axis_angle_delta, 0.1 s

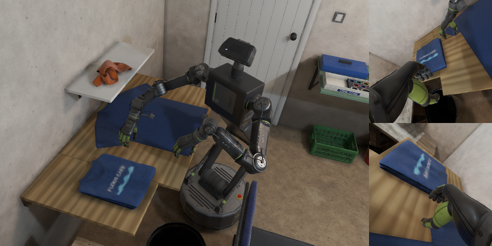R 568 -253 79, 3 1 -100, 93 36 3, 59, tips 15 10 125, 21 84 125, 4 85 125, -12 85 122, -28 87 109. L 479 98 217, 0 0 -100, -73 68 0, 52, tips 15 -13 124, 21 -80 125, 4 -80 125, -12 -81 122, -27 -83 109. Base. Camera 1257 836 1327, -55 -53 -65, -74 67 7

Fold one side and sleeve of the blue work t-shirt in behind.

right position: 0.4 -0.9 -0.6; rotation: 0.22 -0.77 0.60 0.7; gripper: 5.9; thumb: 0.0 0.0 0.0; index: 0.0 0.0 0.0; middle: 0.0 -0.1 0.0; ring: 0.0 0.0 0.0; little: 0.0 0.0 0.0
left position: -0.8 -2.3 0.1; rotation: 0.00 0.01 -1.00 8.0; gripper: 5.2; thumb: 0.0 0.0 0.0; index: 0.0 0.0 0.0; middle: 0.0 0.0 0.0; ring: 0.0 0.0 0.0; little: 0.0 0.0 0.1
